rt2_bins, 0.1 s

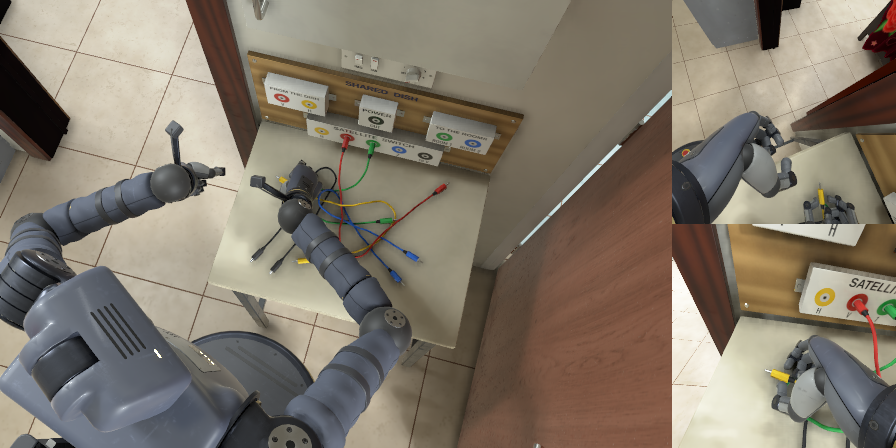R 553 132 2, -2 45 -89, 100 4 0, 10, tips 17 29 107, 18 65 108, 6 43 75, -10 40 66, -21 39 60. L 462 252 101, 62 -35 -70, 19 -80 57, 11, tips 17 -29 107, 17 -65 108, 7 -43 74, -10 -40 66, -21 -39 59. Base. Camera 150 -266 1368, 26 17 -95, 54 -84 0

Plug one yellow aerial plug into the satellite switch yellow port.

0 127 128 127 128 128 128 229 128 128 128 128 128 128 128 128 128 128 128 128 128 128 128 128 128 128 128 128 128 227 128 128 128 128 128 128 128 128 128 128 128 128 128 128 128 128 128 128
